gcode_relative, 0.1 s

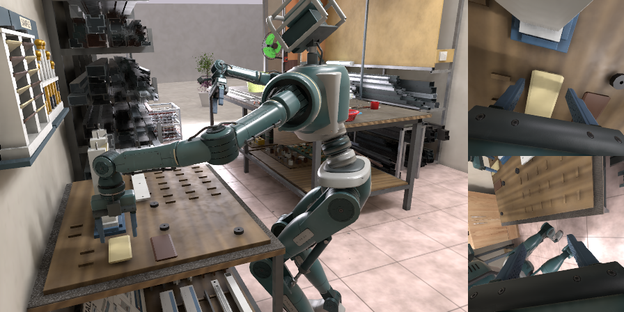R 476 -134 284, -22 57 -79, 64 -53 -56, 74. L 430 611 48, 0 1 -100, -73 -68 0, 74. Base. Camera -220 1249 532, 39 -87 -30, -92 -40 -3

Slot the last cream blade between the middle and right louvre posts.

T2 G91 G1 X-0.3 Y-0.1 Z-4.6
